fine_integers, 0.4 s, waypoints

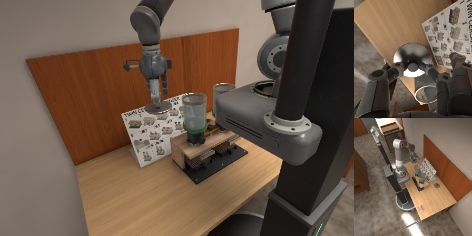R 371 253 406, 4 0 -100, 86 -51 4, 20, tips 0 -23 175, 30 98 175, 0 21 177, -30 95 176. Base. Camera -226 524 678, 76 -44 -48, -54 -84 -8
37111,25282,40591,27062,15491,557,2044,0,-2301,17516,3034,9821,17529,0,2073,17720,-3034,9476,17603,0,0,0

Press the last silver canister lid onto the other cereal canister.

35891,14205,44984,27038,15464,348,549,0,413,16300,3034,9832,17533,0,-2014,15518,-3034,9457,17610,13,2,2
